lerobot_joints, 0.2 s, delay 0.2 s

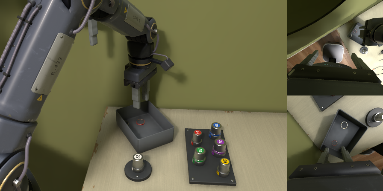R joints -16 40 -13 86 -15 58 96, 524 -170 95, 0 -1 -100, -99 -16 1, 41. L joints -38 33 -1 72 -15 87 40, 446 -10 286, 0 0 -100, 0 -100 0, 110. Torso joints 469. Camera -46 -632 586, 66 52 -54, 62 -78 0
{"right_j1.pos": -16.4, "right_j2.pos": 39.6, "right_j3.pos": -12.7, "right_j4.pos": 86.5, "right_j5.pos": -14.5, "right_j6.pos": 57.9, "right_j7.pos": 95.6, "right_grip.pos": 37, "left_j1.pos": -38.2, "left_j2.pos": 33.1, "left_j3.pos": -0.7, "left_j4.pos": 72.3, "left_j5.pos": -15.4, "left_j6.pos": 87.2, "left_j7.pos": 40.1, "left_grip.pos": 100, "t1.pos": 469.3}

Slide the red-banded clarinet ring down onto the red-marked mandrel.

{"right_j1.pos": -16.9, "right_j2.pos": 41.2, "right_j3.pos": -13.2, "right_j4.pos": 87.2, "right_j5.pos": -13.8, "right_j6.pos": 55.3, "right_j7.pos": 98.6, "right_grip.pos": 37, "left_j1.pos": -38.2, "left_j2.pos": 33.1, "left_j3.pos": -0.7, "left_j4.pos": 72.3, "left_j5.pos": -15.4, "left_j6.pos": 87.2, "left_j7.pos": 40.1, "left_grip.pos": 100, "t1.pos": 469.3}
